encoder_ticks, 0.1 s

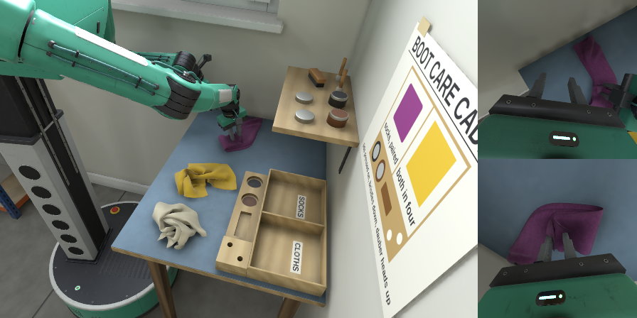R joints 57 -17 -107 48 -122 56 135, 531 233 27, 20 13 -97, -80 -56 -23, 22. L joints -18 24 -10 124 -12 -83 60, 415 362 124, 44 38 -81, 64 -77 0, 46. Torso joints 840. Base. Camera 547 -704 731, 1 75 -66, 100 5 7
2699,1850,829,2595,662,2683,3589,22,1843,2316,1939,3463,1913,1105,2728,46,840,0,0,2048

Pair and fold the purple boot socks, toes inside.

2703,1851,831,2600,666,2689,3588,22,1843,2316,1939,3463,1913,1105,2728,46,840,0,0,2048
